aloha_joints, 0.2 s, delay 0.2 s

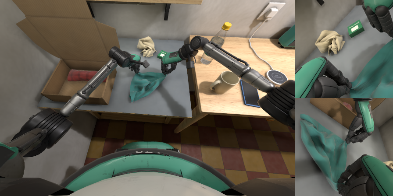R joints 57 36 -60 77 86 -59 -50, 548 -107 44, 0 0 -100, 26 96 0, 0, tips 16 42 122, 20 55 126, 5 40 122, -13 47 121, -28 49 109. L joints 36 20 -41 92 19 -66 23, 564 63 37, 1 0 -100, -95 30 -1, 0, tips 13 -43 125, 23 -48 125, 5 -51 126, -13 -47 122, -28 -49 110. Torso joints 232. Base. Head 0 55. Camera 129 0 543, 46 0 -89, 0 -100 0
[0.636, 0.349, -0.710, 1.599, 0.327, -1.152, 0.407, 0.00, 0.013, -0.043, 0.125, 0.023, -0.048, 0.125, 0.005, -0.051, 0.126, -0.013, -0.047, 0.122, -0.028, -0.049, 0.110, 0.999, 0.632, -1.050, 1.353, 1.496, -1.033, -0.864, 0.00, 0.016, 0.042, 0.122, 0.020, 0.055, 0.126, 0.005, 0.040, 0.122, -0.013, 0.047, 0.121, -0.028, 0.049, 0.109, 0.232, 0.000, 0.000, 0.000, 0.001, 0.959]

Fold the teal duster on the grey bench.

[0.636, 0.353, -0.708, 1.619, 0.331, -1.169, 0.406, 0.00, 0.019, -0.073, 0.111, 0.019, -0.033, 0.118, 0.005, -0.042, 0.121, -0.013, -0.048, 0.122, -0.028, -0.049, 0.110, 0.998, 0.643, -1.048, 1.373, 1.493, -1.034, -0.848, 0.00, 0.018, 0.061, 0.113, 0.020, 0.040, 0.119, 0.005, 0.040, 0.121, -0.013, 0.047, 0.121, -0.027, 0.049, 0.109, 0.232, 0.000, 0.000, 0.000, 0.001, 0.959]
